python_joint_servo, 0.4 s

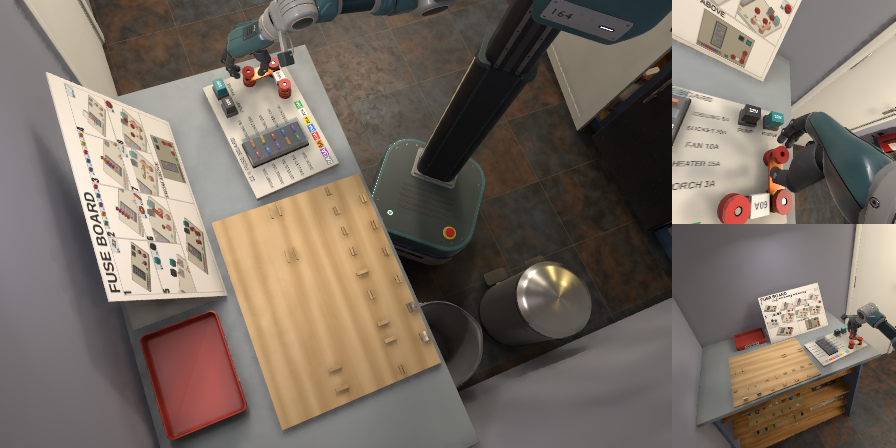R joints -24 9 57 114 11 -73 25, 191 -563 60, -1 0 -100, 33 -94 0, 37, tips 14 21 124, 24 73 125, 6 73 125, -10 41 61, -22 40 57. Torso joints 872. Base. Camera 796 -244 1045, -32 -2 -95, -31 95 8
arm.servo_j([-0.425, 0.161, 0.997, 1.997, 0.186, -1.267, 0.433])
arm.gripper.move(0.037)
arm.move_thumb(0.014, 0.021, 0.124)
arm.move_index(0.024, 0.073, 0.125)
arm.move_middle(0.006, 0.073, 0.125)
arm.move_ring(-0.010, 0.041, 0.061)
arm.move_little(-0.022, 0.040, 0.057)
torso.move(0.872)
base.move(0.000, 0.000, 0.000)

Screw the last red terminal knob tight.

arm.servo_j([-0.776, 0.413, 0.995, 1.793, 1.112, -0.975, -0.445])
arm.move_index(0.024, 0.072, 0.125)
arm.move_ring(-0.010, 0.039, 0.065)
arm.move_little(-0.022, 0.040, 0.059)
